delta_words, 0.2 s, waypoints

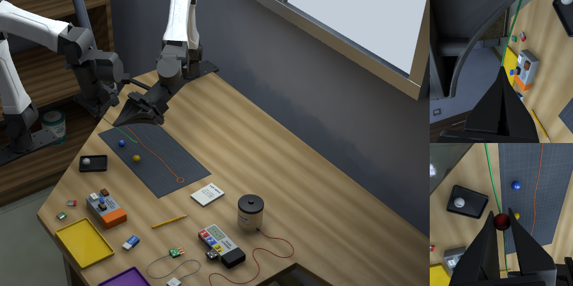R -303 1108 1517, 20 97 12, 69 -23 68, 18. L -237 1091 1446, -66 42 -63, 42 89 15, 0. Camera 1244, 1 62 78, 100 -2 0

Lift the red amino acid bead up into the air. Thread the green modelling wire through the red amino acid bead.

R right 0 close 10 L left 9 down 3 away 11 tipaway 0
